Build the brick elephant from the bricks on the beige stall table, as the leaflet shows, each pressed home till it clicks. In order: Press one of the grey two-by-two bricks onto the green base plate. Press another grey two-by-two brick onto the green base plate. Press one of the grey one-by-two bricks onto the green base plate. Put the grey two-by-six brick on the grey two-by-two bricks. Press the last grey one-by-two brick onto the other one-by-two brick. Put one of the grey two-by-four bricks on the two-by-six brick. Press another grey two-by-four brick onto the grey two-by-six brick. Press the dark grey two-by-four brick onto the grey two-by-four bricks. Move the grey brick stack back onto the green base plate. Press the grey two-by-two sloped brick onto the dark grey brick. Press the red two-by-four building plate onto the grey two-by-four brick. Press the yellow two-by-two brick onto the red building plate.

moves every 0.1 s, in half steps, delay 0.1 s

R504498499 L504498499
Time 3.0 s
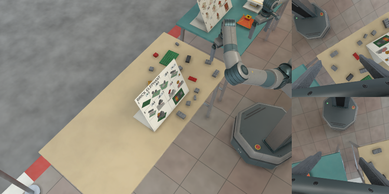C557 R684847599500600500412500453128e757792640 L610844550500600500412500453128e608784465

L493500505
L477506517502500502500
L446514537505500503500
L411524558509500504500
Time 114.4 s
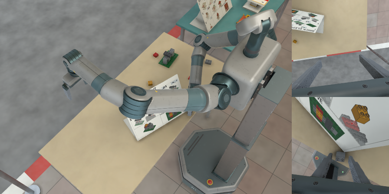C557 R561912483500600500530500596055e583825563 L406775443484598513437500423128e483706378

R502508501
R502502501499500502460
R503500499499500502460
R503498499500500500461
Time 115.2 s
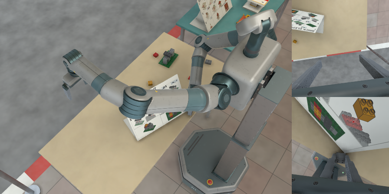C557 R561914483500600500530500596031e583826562 L406775443484598513437500423128e482706378

R519442534499490502500
R534432566500482500500
R552438601501470498500
R563450627501464498500e554416617
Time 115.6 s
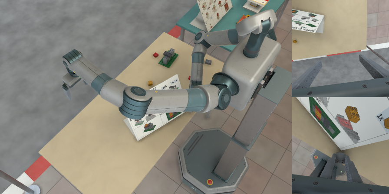C557 R563906487499600500525500597031e583821568 L406775442484598513437500423128e482706378

R570464641500458500500e571406624
R569470649500458500500e582398622
R553474651501454498500e584392612
R530474655501452498500
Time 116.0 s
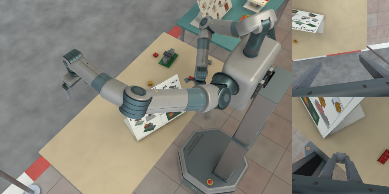C557 R573899509499600500504500600031e594807588 L406775443484598513437500423128e482706378

R496476654501452498500e583398582
R465478650501452498500e565404563
R434482641500454500500e535410542
R411482634500454500500e505414526
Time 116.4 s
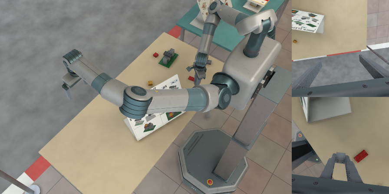C557 R574896535500600500477500597031e608790603 L406775443484598513437500423128e482707378

R398484629502456501500e498440514
R395484626502456501500e491458505
R395484626501456503500e485466500
R395484626499456502500
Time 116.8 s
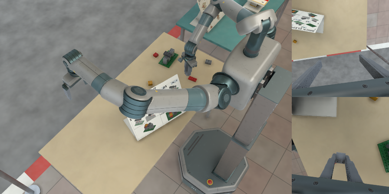C557 R559893556501600500453501588031e609778606 L406775443484598513437500423128e482707378

R395484626499456502500
R394484623499456502500
R396486622501458503500
R403492616502460501500
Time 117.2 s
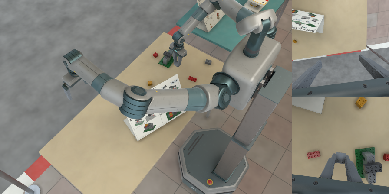C557 R541891577501600499433501574031e604774605 L406775443484598513437500423128e483706378

R416504600502464501500
R435516579502470501500
R460524551501480503500
R481528527
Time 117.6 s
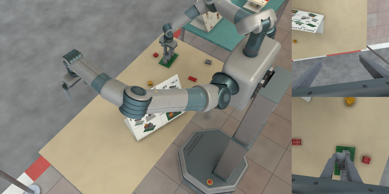C557 R526891594501600499419502558031e597777601 L406775443484598513437500423128e483706378

R496522509
hold
hold
hold
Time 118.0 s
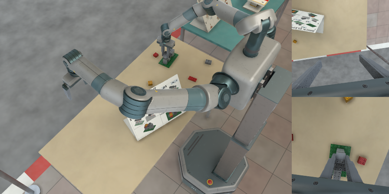C557 R523895598500600499416500555031e595780599 L406775443484598513437500423128e483706378

hold
hold
R506504500502500501500
R508510501
R508512501
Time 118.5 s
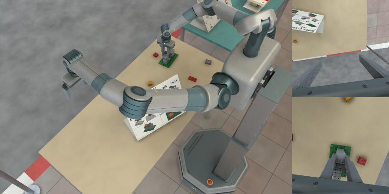C557 R523895598500600500416500555031e595781599 L406775443484598513437500423128e483706378

R506510502
R504504500
R505502498
R506500500
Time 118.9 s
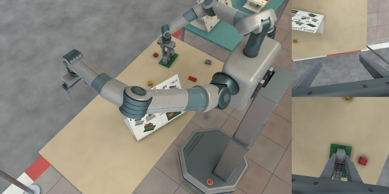C557 R524897598500600500416500555031e595782599 L406775443484598513437500423128e483706378

R505500504
R500500504
R497500503
R499500497
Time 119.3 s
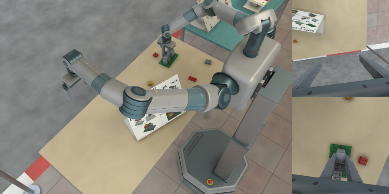C557 R524897598500600500416500555031e595782599 L406775443484598513437500423128e483706378

R503500493
R507500494
R504502500
R506512502e484508491
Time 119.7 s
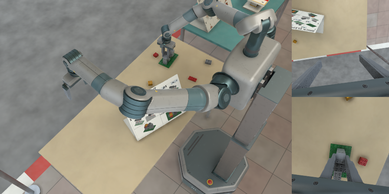C557 R523897598500600500416500555031e595782599 L406775443484598513437500423128e483706378

R504522502e486514488
R504522502e487516488
hold
R506508502
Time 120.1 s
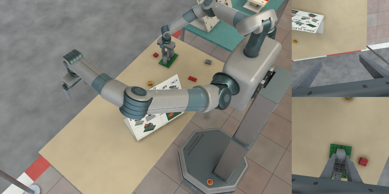C557 R523898598500600500416500555031e594782598 L406774442484598513437500423128e483706378

R506500502
hold
hold
hold
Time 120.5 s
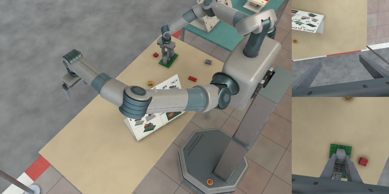C557 R523898598500600500416500555031e594782598 L406775443484598513437500423128e482706378

hold
hold
hold
R502500501501500498515
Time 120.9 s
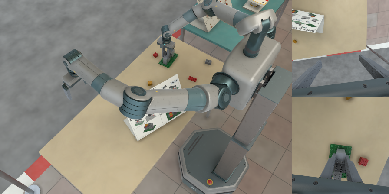C557 R523898598500600500416500555031e594782598 L406775443484598513437500423128e483706378

hold
hold
hold
R504486500 L510504497
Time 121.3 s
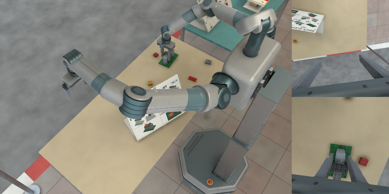C557 R523899598501600500416500555046e593782598 L406775443484598513437500423128e483706378

R504470500 L521516491500502500500
R509448493 L542540481498504499500
R515434480499502502500 L566568466497506497500
R532434453499504502540 L585592455497508497500
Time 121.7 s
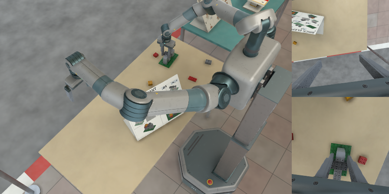C557 R524894598501600500416500555046e594779599 L409779441484598513436500423128e483707375

R552448420500506500500 L597606449498508495500
R573468389500508500500 L602612446496510494500
R583488372500510500500e519480512 L604614447496510494500
R587502365500512500500e512490507 L604614447496510494500
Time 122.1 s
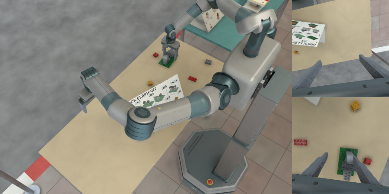C557 R532885585500600501418499558086e600771603 L424796433487598512432500426128e487715361

R587510365498512499500 L604614447496510494500
R590512364498512499500 L604614447496510494500
R588512363498512499500 L602614446495510496500
R587512365498512499500e487538488 L596616450495510496500
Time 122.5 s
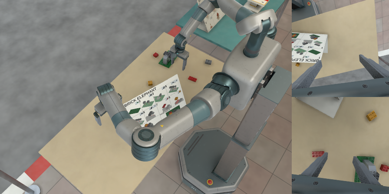C557 R546887562500600501422499563086e602770604 L440816424490599510428500430128e491730347

R585512371498512499500e481544484 L586620457495510496500e521614453
R582510374498510499500 L570626466493510495500e514588471
R582512374499510497500 L552634474493510495500
R582510374498510499500 L533640483493510495500e513666490
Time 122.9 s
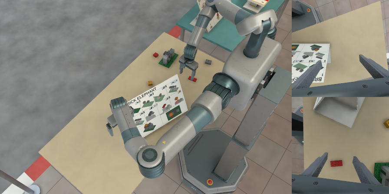C557 R559889541500600501426499568086e600777602 L453836417493599508424500435128e495749338

R580510377498510499500 L513642495493508495500e516714504
R578510376500510500500 L496640505495508496500e516716524
R581510375500510500500 L483640515495508496500
R583512370500512500500e458604427 L476644523494510498500
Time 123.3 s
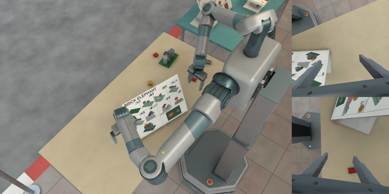C557 R572891520500600501430499572086e595790596 L455860416496600505421500439128e497777337

R577514365498512499500e456610413 L470648527494510498500
R563516362498514499500e450612395 L468650526494510498500
R534520365500512500500e447604386 L467650523494508498500
R499524370500514500500e447588381 L468648519496508500500
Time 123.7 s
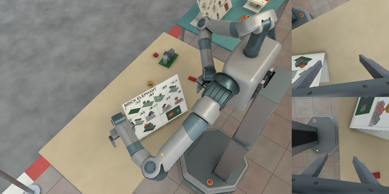C557 R584893498500600500436500577086e588808583 L450885420500600502418501443128e498802347

R456530381500512500500e444562389 L476634516496506500500
R421536392500512500500e443540397 L483616510
R398544407500512500500e446524405 L491584507499502502500
R389550418499512502500 L497556503
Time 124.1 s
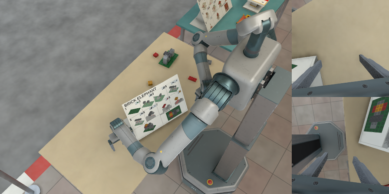C557 R576899478501600501441500581086e578820564 L446907422501600500416501446128e499817359

R404560433 L500530500
R427566451497506501500
R459560473
R482548491
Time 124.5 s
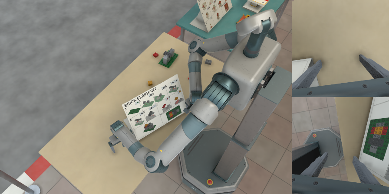C557 R561909467501600501446500584086e572824550 L445913422500600501416500446128e500821362

R496528498
R502514501
hold
R502500501
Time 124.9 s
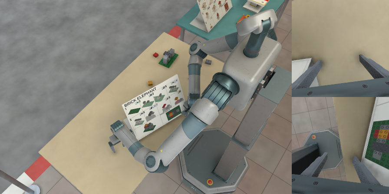C557 R559914467501600500446500584086e573827548 L445913422500600500416500446128e500821362

hold
hold
R496498509 L510498506
R488498519501502503500 L519498512
R486498524 L526498517
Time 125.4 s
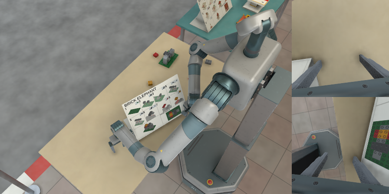C557 R559914467501600500446500584086e574827548 L445913423500600501416500446128e500821362

R486500524 L526498517
R493500523500498500500 L523498514
R497498523 L520498508498498499500
R505498526500496500500 L521498506498496499500
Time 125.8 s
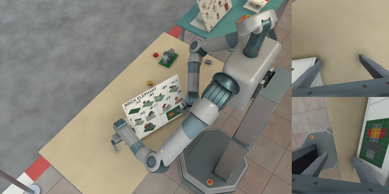C557 R557914471500600501446499584086e574825551 L449913425500600500416500446128e501822362

R509498532499494502500 L525498508500494500500
R514500540499492502500 L530498510500492500500
R517500548500490500500 L535496510500490500500
R519502553500488500500e510478545 L539496511500488500500
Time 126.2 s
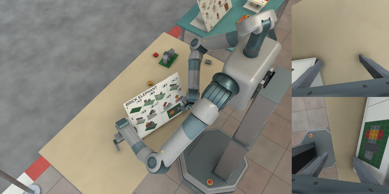C557 R558913476499600501443499582085e575824555 L453913426500600500418500443128e502823361

R520502558500488500500 L542496513500488500500
R520502562498486499500 L546498514500488500500
R521504565499486497500 L548498515500486500500
R520504567499486497500 L552498517500486500500
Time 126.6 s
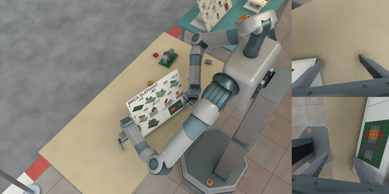C557 R560913486499600501437499578085e577820563 L459913428500600500422500437128e504824360

R520502567498486499500 L552496517500486500500
R519502564498486499500 L550498516500486500500
R517502563500486500500 L549498518500486500500
R516502561500488500500e519466544 L546498519500488500500
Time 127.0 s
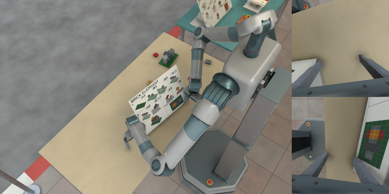C557 R563914496499600501431499573085e582816572 L467913431500600500428500431128e507826359

R515500558498488499500e518466542 L545498516500488500500
R513500553498490499500 L543498516500490500500
R515500549499490497500 L538498513500490500500
R511498541500490500500 L535496514500490500500
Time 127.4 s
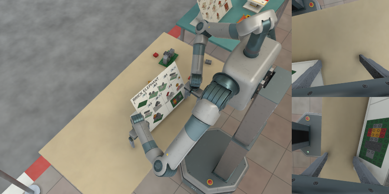C557 R565914506499600500426499568086e585811579 L474913434500600500432500426128e510828359

R510498539500492500500 L533498514500492500500
R507500531500494500500 L526498511500494500500
R506500522500496500500 L519498508500496500500
R505500513 L513498505
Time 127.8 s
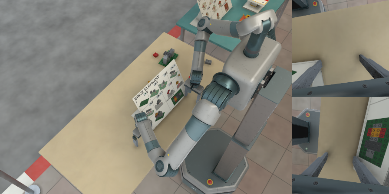C557 R566914512499600500423499564085e588807583 L479913436500600500436500423128e512830359

L506498500
R510498496 L499496493
R518496488 L489494485
R528490479 L482488475
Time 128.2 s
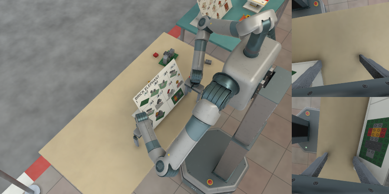C557 R567914513500600501423499564086e589807584 L479913435500600500436500423128e513831359

R529486477 L479484472
R523486481 L485486479
hold
hold
